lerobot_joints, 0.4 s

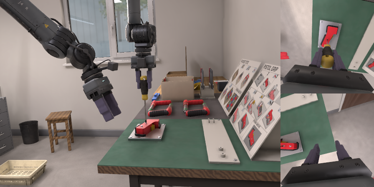R joints -29 56 -43 109 12 -35 -131, 210 -300 158, 42 7 -91, 17 -99 0, 52. L joints -7 7 -51 99 -30 -89 4, 204 -39 210, -1 -2 -100, 97 23 -2, 33. Torso joints 728. Base. Camera 633 -926 350, -45 88 -17, 90 44 -6
{"right_j1.pos": -29.1, "right_j2.pos": 55.9, "right_j3.pos": -43.1, "right_j4.pos": 109.1, "right_j5.pos": 11.5, "right_j6.pos": -34.7, "right_j7.pos": -130.8, "right_grip.pos": 56, "left_j1.pos": -6.8, "left_j2.pos": 7.0, "left_j3.pos": -51.1, "left_j4.pos": 99.3, "left_j5.pos": -29.5, "left_j6.pos": -89.2, "left_j7.pos": 4.2, "left_grip.pos": 35, "t1.pos": 728.2, "forward.pos": 0.0, "left.pos": 0.0, "turn_left.pos": 0.0}

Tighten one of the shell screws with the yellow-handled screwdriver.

{"right_j1.pos": -29.0, "right_j2.pos": 55.8, "right_j3.pos": -43.2, "right_j4.pos": 108.9, "right_j5.pos": 11.5, "right_j6.pos": -34.6, "right_j7.pos": -130.9, "right_grip.pos": 56, "left_j1.pos": -4.7, "left_j2.pos": 3.4, "left_j3.pos": -46.7, "left_j4.pos": 95.0, "left_j5.pos": -55.8, "left_j6.pos": -90.0, "left_j7.pos": -22.7, "left_grip.pos": 0, "t1.pos": 729.0, "forward.pos": 0.0, "left.pos": 0.0, "turn_left.pos": 0.0}
